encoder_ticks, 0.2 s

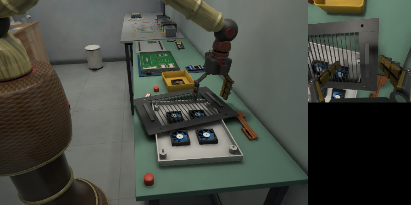R joints 25 61 15 46 -1 64 78, 729 -330 44, -11 3 -99, 97 -21 -11, 127. Torso joints 311. Camera 164 -875 493, 41 75 -52, 87 -49 -3
2331,2746,2221,2569,2033,2771,2938,127,311

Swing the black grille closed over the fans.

2331,2747,2224,2570,2033,2765,2938,127,311
